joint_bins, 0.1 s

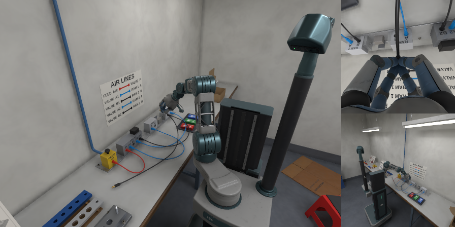R joints 129 13 15 104 -28 25 -65, -336 -552 224, -12 -64 -76, 60 -66 46, 2, tips 0 -13 159, 14 0 159, 0 9 157, -7 0 157. Torso joints 552. Base. Camera 662 88 822, -76 -45 -47, -50 87 -1

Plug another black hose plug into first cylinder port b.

129 127 141 122 126 124 122 0 128 128 128 128 128 128 128 128 128 128 128 128 128 128 128 128
